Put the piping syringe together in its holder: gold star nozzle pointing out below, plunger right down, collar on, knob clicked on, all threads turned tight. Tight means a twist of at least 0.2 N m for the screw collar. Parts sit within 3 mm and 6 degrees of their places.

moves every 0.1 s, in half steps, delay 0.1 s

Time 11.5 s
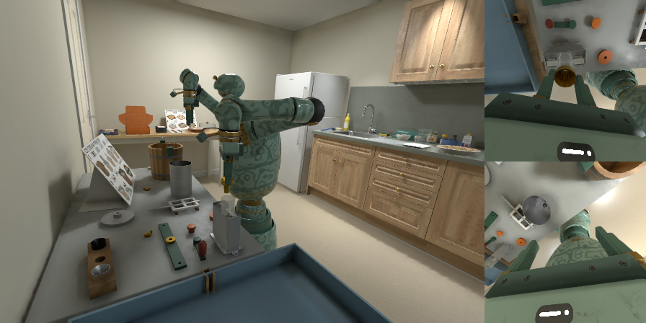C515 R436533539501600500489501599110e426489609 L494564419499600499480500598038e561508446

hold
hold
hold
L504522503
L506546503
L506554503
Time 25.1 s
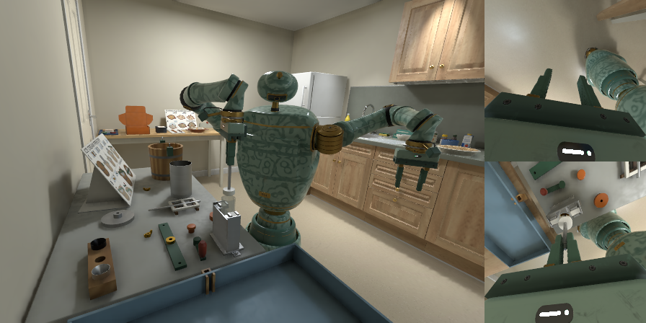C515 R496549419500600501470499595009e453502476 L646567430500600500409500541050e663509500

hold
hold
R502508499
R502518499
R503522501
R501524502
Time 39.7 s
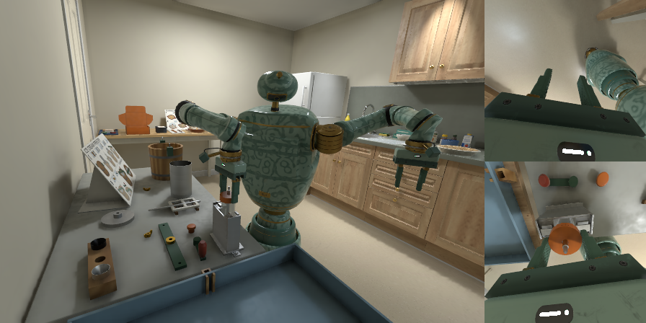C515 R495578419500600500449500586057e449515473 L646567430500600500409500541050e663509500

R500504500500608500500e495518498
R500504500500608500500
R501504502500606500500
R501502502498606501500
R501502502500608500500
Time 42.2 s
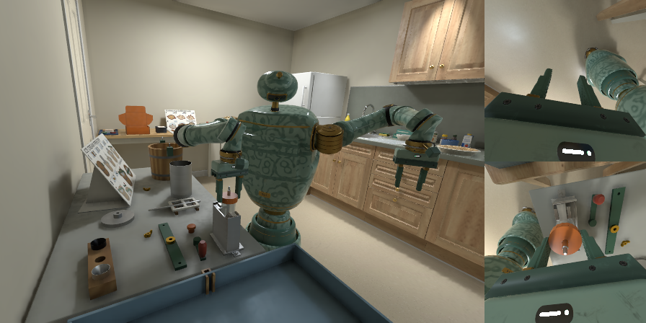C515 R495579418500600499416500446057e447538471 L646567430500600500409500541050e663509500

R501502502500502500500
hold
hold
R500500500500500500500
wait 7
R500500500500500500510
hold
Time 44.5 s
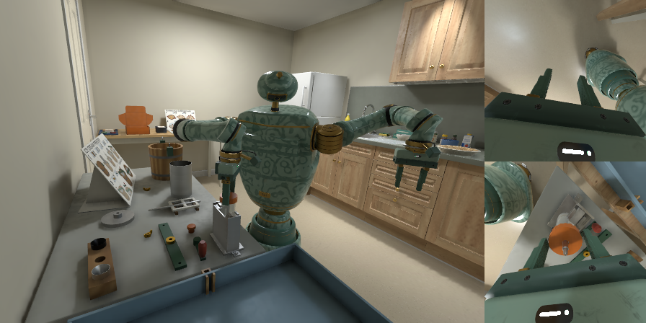C515 R495579418500600500492500400067e447532471 L646567430500600500409500541050e663509500

R498498501500394500500
R500500500500392500500
R500500500500392500500e499486503
R500498500500394500500
R499500503500394500500
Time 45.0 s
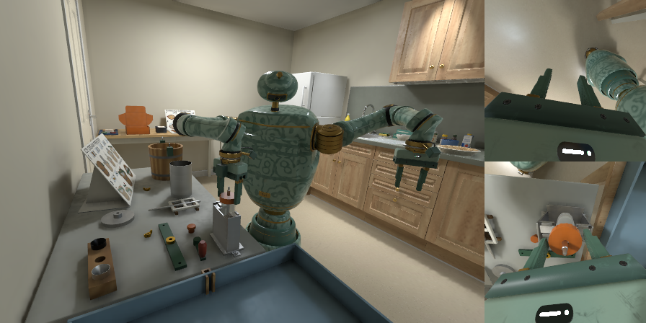C515 R495579418500600500579500438067e447527472 L646567430500600500409500541050e663509500

R501500502500392500500
R500498500500392500500
R500498500501392502500
R498498501501392502500
R499500503502394499500
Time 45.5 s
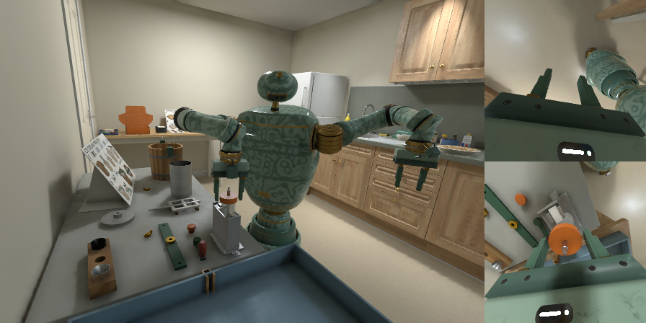C515 R495579418500600500595500532067e447522472 L646567430500600500409500541050e663509500

R501498502502394499500e499494503
R500500500500420500500
R500500500500462500500
hold
hold
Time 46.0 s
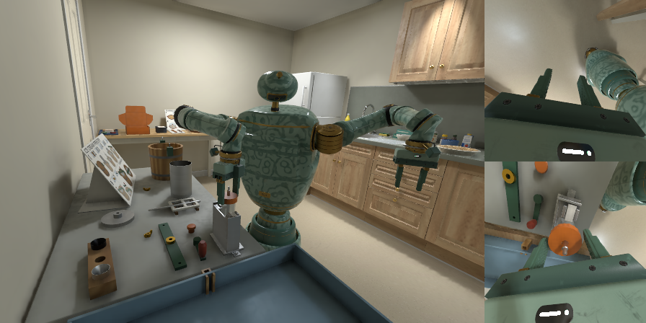C515 R495579418500600500555500584067e448520473 L646567430500600500409500541050e663509500

R501498502500502500484
hold
hold
hold
hold
R501500502500526500493
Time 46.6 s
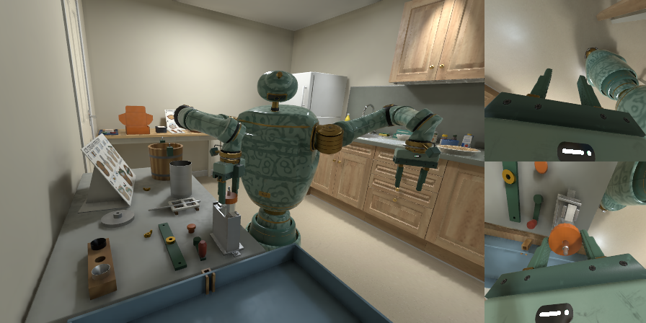C515 R495579419500600500556500583057e448520473 L646567430500600500409500541050e663509500

R500500500500566500500
R500500500499594498500
R500500500499602498500
R501500502498602501500
R501500502498602501500
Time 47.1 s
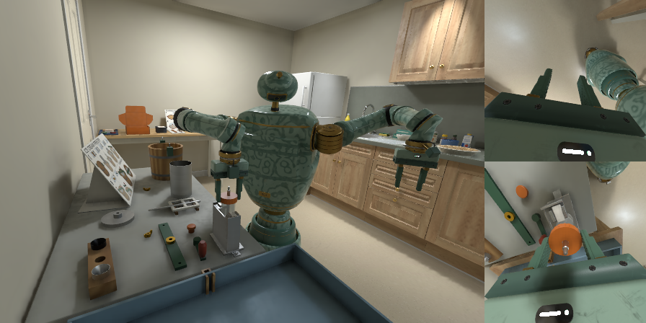C515 R495579418501600500596499529057e447522472 L646567430500600500409500541050e663509500

R501500502500602500500
R500500500499604498500
R500500500499602498500
R500500500500602500500
R500500500500602500500
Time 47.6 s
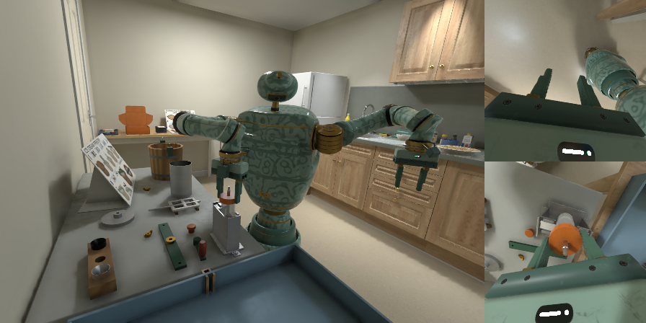C515 R495579418501600500580500440057e447526472 L646567430500600500409500541050e663509500

R501500502498604501500e499524498
R501500502498604501500
R500500500500602500500
R500500500499602498500
R500498500499602498500
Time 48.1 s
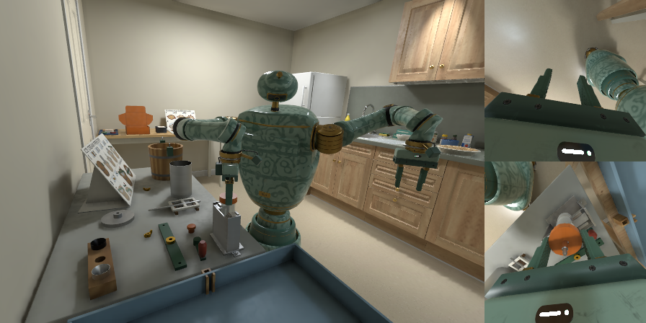C515 R495579418500600500497500400057e447531472 L646567430500600500409500541050e663509500

R501498502500602500500
R501500502500602500500
R501500502498602501500
R501498502499602498500
R503498501499576498500
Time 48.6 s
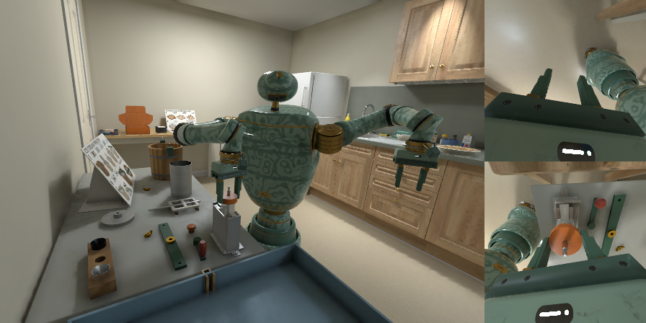C515 R495580419499600500418499443057e447536471 L646567430500600500409500541050e663509500

R500498500500536500500
hold
R501498502
hold
R501498502500500500510
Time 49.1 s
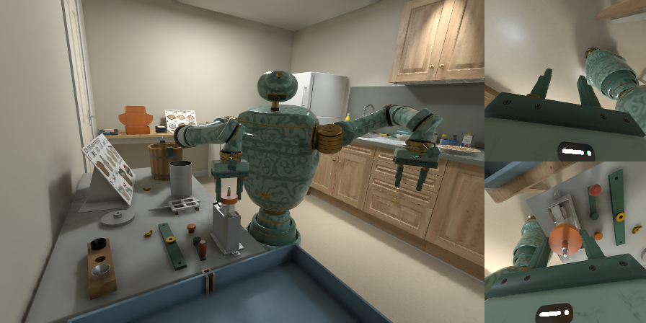C515 R495580418500600500406500466057e448538471 L646567430500600500409500541050e663509500

hold
hold
hold
R500500500500476500500
R500500500500434500500e498494501
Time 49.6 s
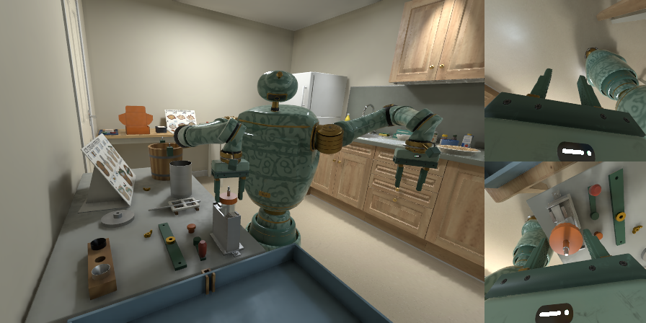C515 R495580419500600500407500464067e448538471 L646567430500600500409500541050e663509500

R498500501502404499500
R498500501502392499500
R498500501500390500500
R501500502500390500500
R501500502501392502500
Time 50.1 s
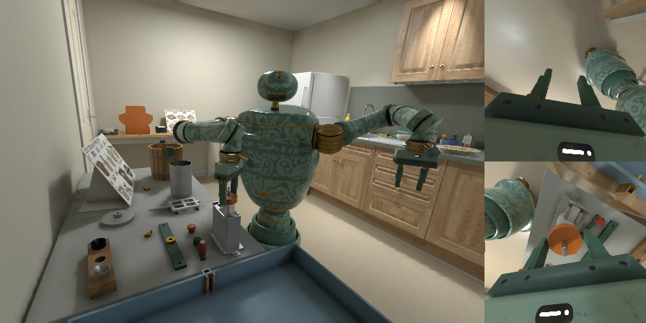C515 R495580418500600500470500405067e447534471 L646567430500600500409500541050e663509500

R500498500501392502500
R500498500500392500500
R501500502502392499500
R499500503500390500500
R498498501500390500500e500486500
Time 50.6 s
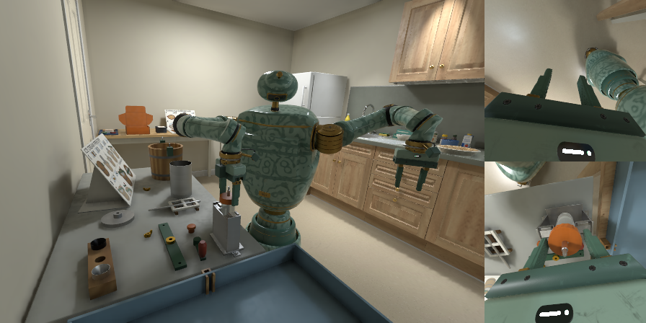C515 R495580419500600500564500423067e447528472 L646567430500600500409500541050e663509500

R500498500500392500500
R500500500501392502500
R500498500501392502500
R501498502502392499500
R499498503502390499500
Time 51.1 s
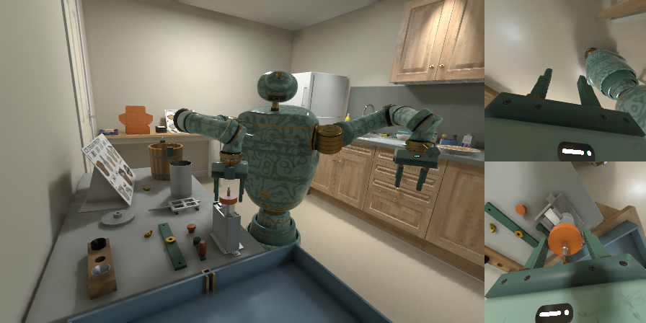C515 R495580418499600500599500513067e447523472 L646567430500600500409500541050e663509501

R498500501500390500500
R500498500500392500500
R500498500502392499500
R500500500500416500500
R500500500500458500500
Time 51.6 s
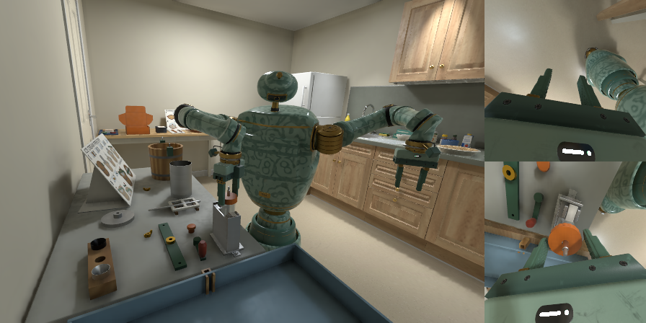C515 R495580418500600500544500590067e448519473 L646567430500600500409500541050e663509501

hold
hold
hold
R499498503500500500484
hold
hold
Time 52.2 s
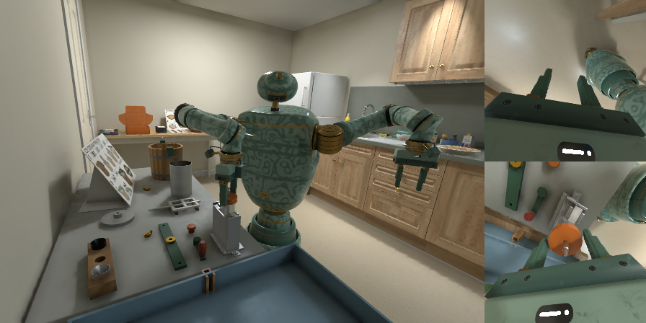C515 R495580418500600500534500594065e448518473 L646567430500600500409500541050e663509501

hold
R500500500500524500500
R500500500500568500493e499512498
R501500502500600500504
R501500502498610501500
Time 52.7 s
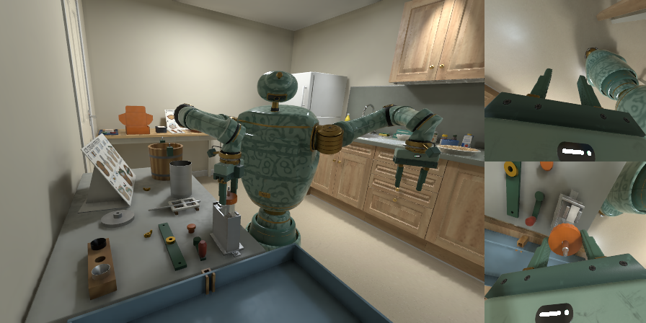C515 R495580418500600500554500584057e448519473 L646567430500600500409500541050e663509500

R501500502498610501500
R500500500497610499500
R500500500499612498500e495524498
R500500500499612498500
R500500500498612501500
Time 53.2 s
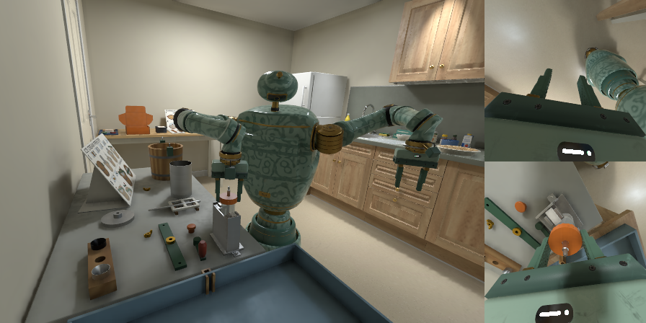C515 R495580419500600500600500498057e447523472 L646567430500600500409500541050e663509500

R500500500498610501500
R501500502498610501500
R500500500498612501500
R500500500497612499500
R500500500499612498500
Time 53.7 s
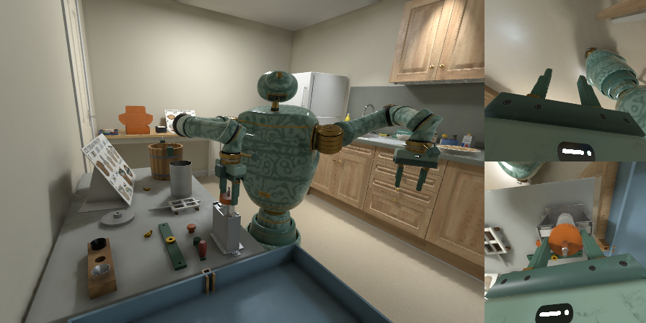C515 R495580419500600500550500414057e447528472 L646567430500600500409500541050e663509500

R500500500499610498500
R500500500498610501500
R501498502498604501500e502528499
R501498502499590498500
R500498500499572498500
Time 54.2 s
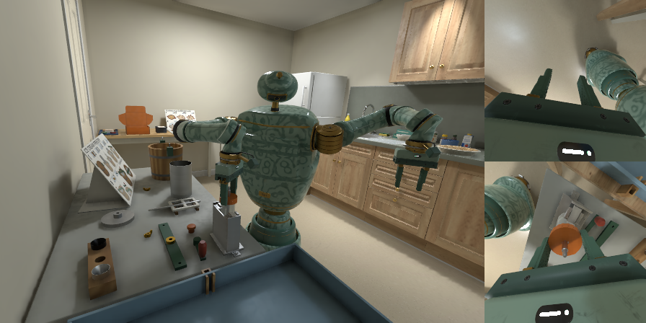C515 R495580419500600500454500411057e447534471 L646567430500600500409500541050e663509500

R502500499500556500500
R503500501500542500500
R501498502500530500500
R501498502500518500500
R501498502500510500500
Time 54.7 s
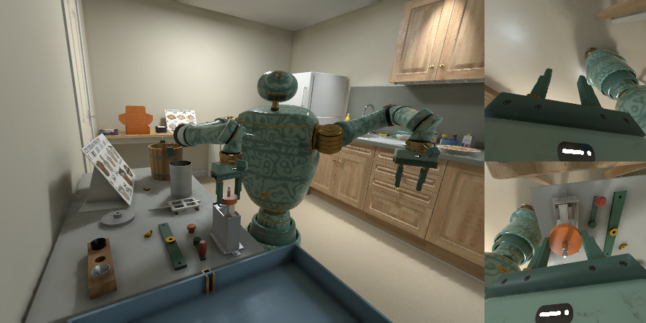C515 R495580418500600500419500442057e447537471 L646567430500600500409500541050e663509500

hold
hold
R501498502500504500513
hold
hold
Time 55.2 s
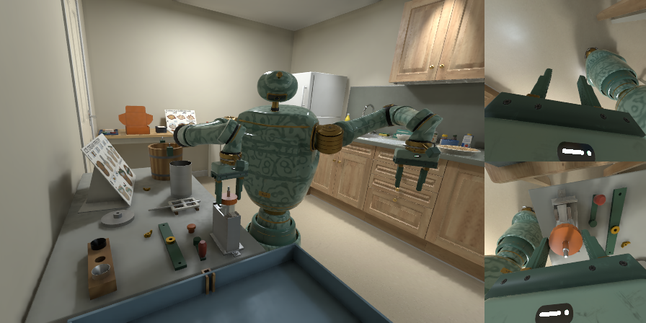C515 R495580418500600500417500444070e447538471 L646567430500600500409500541050e663509500

hold
hold
hold
R500474500500496500500
R496446502500492500497
R485428506500488500500
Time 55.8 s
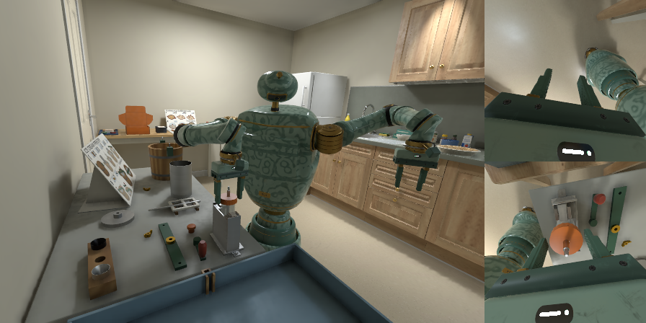C515 R495578418500600500417500444070e447536471 L646567430500600500409500541050e663509500

R468434512500486500495
R443476521500486500500
R425524529502486499494
R418552532502486499500
R419560532500486500496
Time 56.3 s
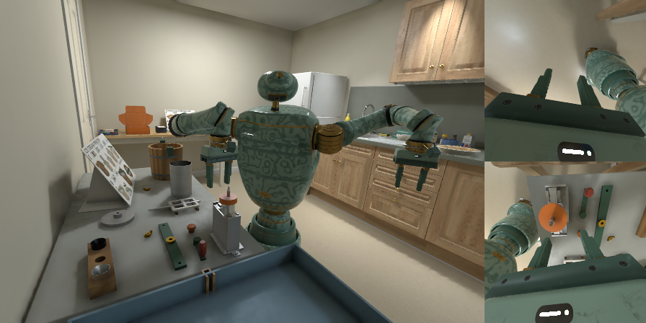C515 R484569422500600500424500435056e439530477 L646567430500600500409500541050e663509500

R429566529501486502500
R441576525501486502500
R453588518500486500500
R465592514500488500500
R474588511500488500500
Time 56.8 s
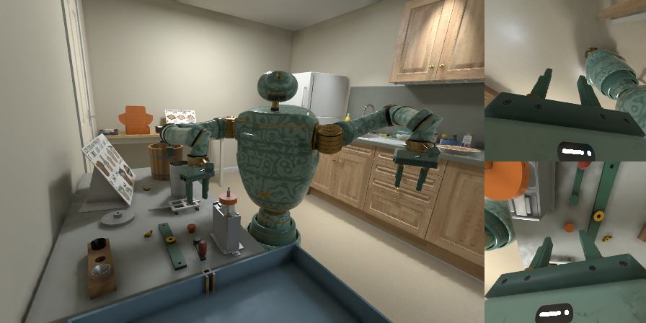C515 R466589429500600500434500425052e427541489 L646567430500600500409500541050e663509500

R484578508500490500500
R491556505500494500500
R495534503500496500500
R496514502
R499504503
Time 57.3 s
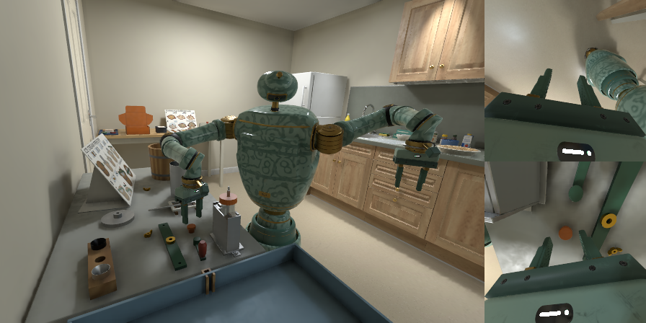C515 R462607431500600500439500420052e426551493 L646567430500600500409500541050e663509500

hold
hold
hold
R499518503
R497536506
R497542506
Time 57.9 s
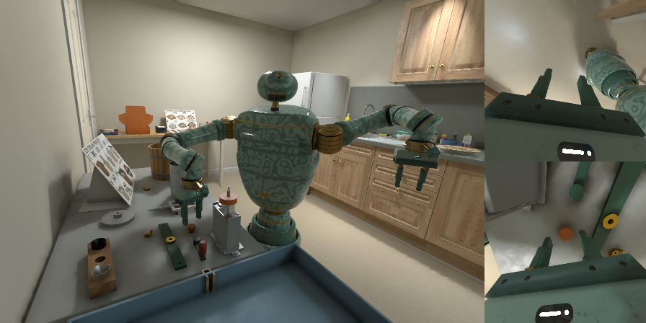C515 R462609431500600500440500420052e426552493 L646567430500600500409500541050e663509500

R499536503
R500522500
hold
hold
hold
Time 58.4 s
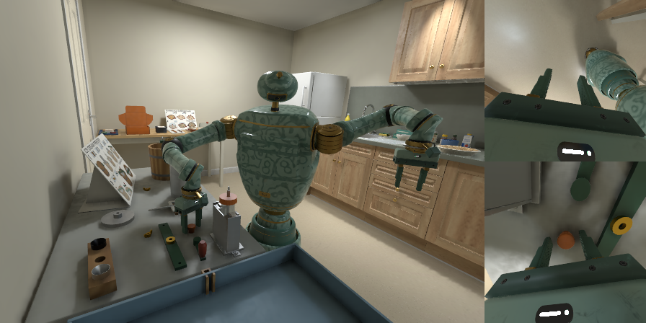C515 R461617432500600500440500420052e426556494 L646567430500600500409500541050e663509500

R500498500500500500471
hold
hold
hold
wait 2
R501472502498500501490
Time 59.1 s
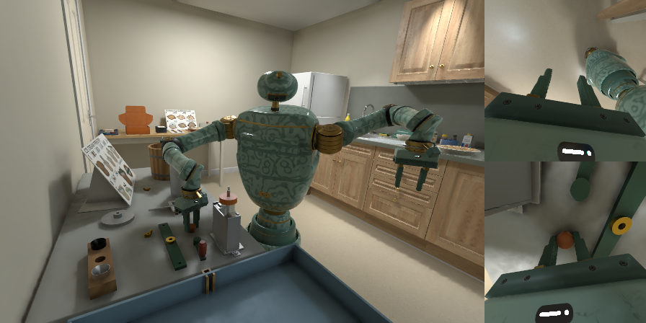C515 R461616432500600500440500420030e426556494 L646567430500600500409500541050e663509500

R503442501
R507418496
R514406492
R526400489
R535402488
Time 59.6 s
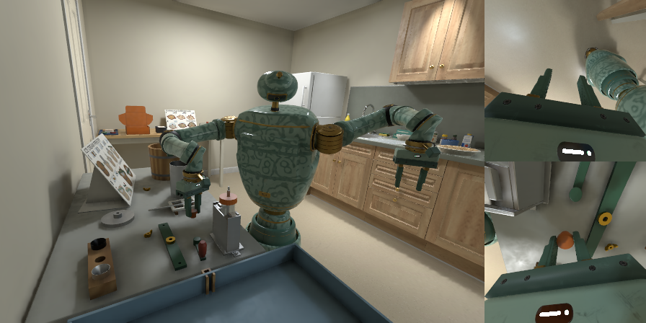C515 R463598431500600499440499420030e425548493 L646567430500600500409500541050e663509500

R542404485
R543406482
R543408482
R545408483
R555416480
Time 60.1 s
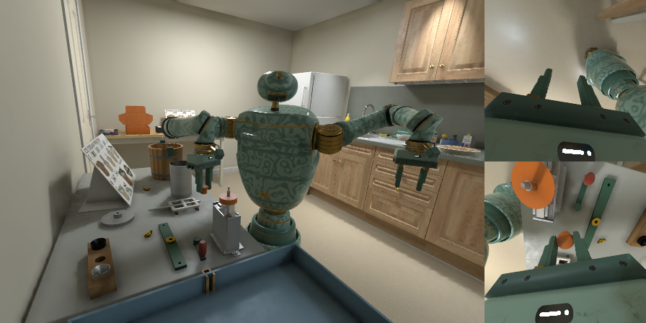C515 R474573426500600500440500420030e431532484 L646567430500600500409500541050e663509500

R564430475
R571456471
R569480472
R555496480
R535500488
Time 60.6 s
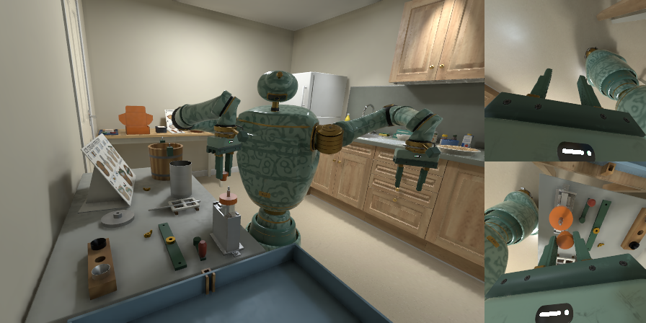C515 R492560420500600500440500420030e445522474 L646567430500600500409500541050e663509500

R515502494
R504500498500500500500
R500500500
hold
hold
hold
